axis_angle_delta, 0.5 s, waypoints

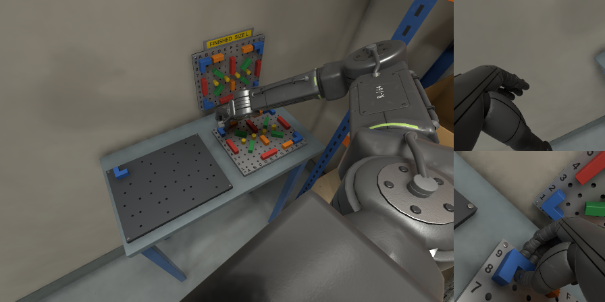R 538 -373 909, 2 1 -100, 99 -13 2, 11, tips 13 27 104, 20 51 105, 5 51 105, -9 36 47, -18 35 43. L 460 220 1209, 0 0 -100, -100 0 0, 81, tips 13 10 103, 18 -89 104, 3 -90 105, -11 -90 102, -24 -88 86. Base. Head -38 53. Camera 112 -47 1480, 47 -37 -80, -62 -78 0

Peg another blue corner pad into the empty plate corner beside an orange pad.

right position: 0.0 0.1 1.7; rotation: 0.11 0.07 0.99 0.2; gripper: 2.6; thumb: 0.0 -0.8 0.0; index: 0.0 0.8 0.0; middle: 0.0 0.8 0.0; ring: 0.0 0.0 0.2; little: 0.0 0.0 0.2
left position: 0.0 0.0 0.0; rotation: -0.99 -0.12 -0.03 0.1
base: 0.0 0.0 0.0
